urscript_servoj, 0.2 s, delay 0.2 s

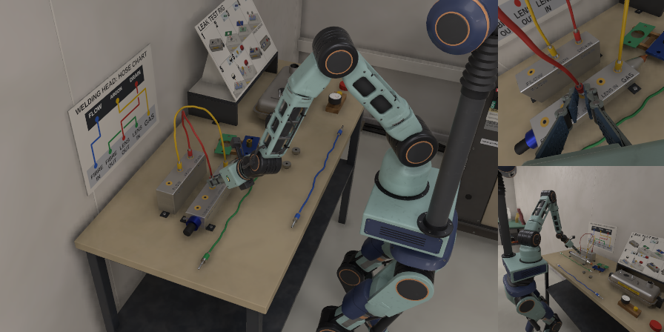R joints -32 35 -4 125 -109 36 156, 557 103 90, 68 -29 -68, -40 -92 0, 13. Torso joints 369. Base. Camera -36 1266 1204, 30 -72 -63, -92 -39 0
servoj([-0.5607, 0.6183, -0.0723, 2.1823, -1.9044, 0.6200, 2.7218])
rq_move(230)
set_torso([0.369])
set_base([0.000, 0.000, 0.0000])

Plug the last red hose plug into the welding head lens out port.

servoj([-0.5474, 0.6732, -0.0603, 2.1730, -1.9613, 0.6329, 2.7883])
rq_move(255)
